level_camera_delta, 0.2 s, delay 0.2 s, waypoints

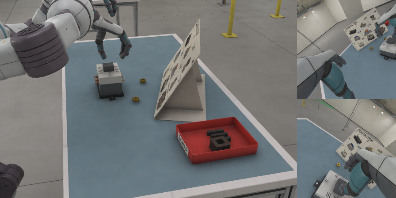R -147 517 1307, 1 100 1, 97 -1 23, 54, tips 21 21 153, 33 95 155, 9 95 155. L -247 436 1653, 0 100 0, -99 0 15, 119, tips 21 14 152, 30 -130 154, 6 -130 154. Base. Camera 676, 0 49 87, 100 0 0

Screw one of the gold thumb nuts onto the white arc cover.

R520498509500500501501t500499500i500500500m500500500 L500500500500500500500 B500500500
